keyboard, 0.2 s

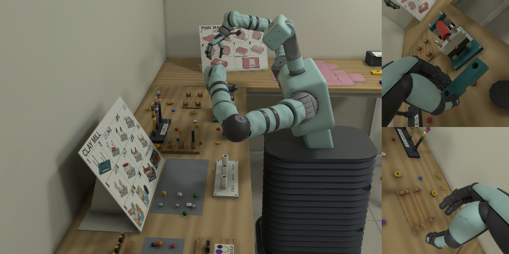R 110 557 1998, 0 100 0, -94 0 -33, 42, tips 13 12 105, 20 67 105, 5 66 106. L 90 654 1553, 0 100 -1, 3 -1 -100, 12, tips 13 -27 104, 19 -52 105, 6 -52 105. Base. Camera 783, -1 43 90, 100 2 0

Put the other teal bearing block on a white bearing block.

L> x11 B 0 -45 -0.2
